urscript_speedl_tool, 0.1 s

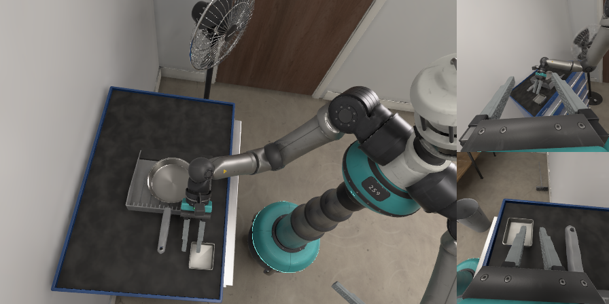R 24 902 135, -5 64 -77, -100 1 7, 28. L 294 641 -8, -73 7 68, 67 31 68, 80. Camera 958, 13 89 44, 99 -14 0

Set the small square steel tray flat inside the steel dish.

speedl(in_tool([-0.032, 0.007, 0.069, 0.00, 0.00, 0.00]), a=5) # right
rq_move(166) # right
speedl(in_tool([0.000, 0.000, 0.000, 0.00, 0.00, 0.00]), a=5) # left
rq_move(0) # left
